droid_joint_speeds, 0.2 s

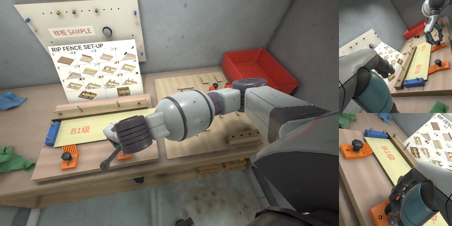R joints 66 37 -81 137 21 -90 73, 452 23 90, 0 1 -100, 95 31 0, 22, tips 22 36 153, 34 79 155, 9 79 154. L joints 84 77 -74 79 144 -74 -87, 635 511 241, 9 -33 -94, -22 91 -35, 119, tips 21 14 152, 30 -130 154, 6 -130 154. Torso joints 528. Base. Head -27 54. Camera 143 -34 654, 53 -27 -81, -46 -89 0

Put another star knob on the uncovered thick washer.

[-0.01, -0.22, -0.04, -0.02, -0.15, -0.66, 0.74, 0.93, -0.015, -0.096, 0.033, 0.015, 0.061, 0.021, 0.004, 0.046, 0.016, 0.02, 0.02, 0.01, 0.04, -0.01, 0.01, 0.02, 0.00, 0.000, 0.000, 0.000, 0.000, 0.000, 0.000, 0.000, 0.000, 0.000, -0.003, 0.000, 0.000, 0.00, 0.00, 0.00]
